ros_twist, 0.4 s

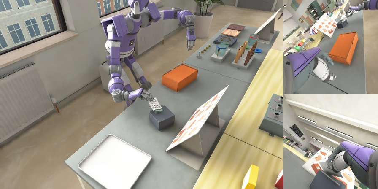R 610 -372 115, 76 45 -47, 41 24 88, 0, tips 15 42 123, 23 53 125, 6 53 124, -10 42 57. L 450 271 191, 0 0 -100, -76 64 0, 28, tips 15 -25 124, 23 -68 125, 7 -68 125, -10 -40 66. Base. Camera 1268 -1080 925, -57 54 -62, 71 70 -3

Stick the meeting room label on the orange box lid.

right_twist: {linear: {x: -0.034, y: 0.010, z: 0.098}, angular: {x: 0.00, y: 0.00, z: 0.00}}
right_gripper: {position: 0.000}
right_thumb: {thumb_x: 0.000, thumb_y: -0.001, thumb_z: 0.003}
right_index: {index_x: 0.000, index_y: 0.000, index_z: 0.000}
right_middle: {middle_x: 0.000, middle_y: 0.000, middle_z: 0.000}
right_ring: {ring_x: 0.000, ring_y: 0.002, ring_z: -0.003}
left_twist: {linear: {x: 0.000, y: 0.000, z: 0.000}, angular: {x: 0.00, y: 0.00, z: 0.00}}
left_gripper: {position: 0.028}
left_thumb: {thumb_x: 0.000, thumb_y: 0.000, thumb_z: 0.000}
left_index: {index_x: 0.000, index_y: 0.000, index_z: 0.000}
left_middle: {middle_x: 0.000, middle_y: 0.000, middle_z: 0.000}
left_ring: {ring_x: 0.000, ring_y: 0.000, ring_z: 0.000}
cmd_vel: {linear: {x: 0.000, y: 0.000}, angular: {z: 0.000}}
